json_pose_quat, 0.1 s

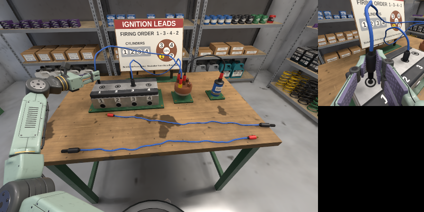R 899 257 196, 78 -58 -21, -60 -80 1, 19. Base. Head -6 42. Camera 240 -9 539, 74 -8 -66, -11 -99 0
{"arm": {"position": [0.899, 0.257, 0.196], "rotation": [0.200, 0.738, -0.243, 0.597], "gripper": 0.019}, "base": [0.000, 0.000, 0.000], "head": [-0.106, 0.726]}

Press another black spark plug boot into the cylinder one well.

{"arm": {"position": [0.904, 0.252, 0.193], "rotation": [0.198, 0.740, -0.243, 0.595], "gripper": 0.000}}
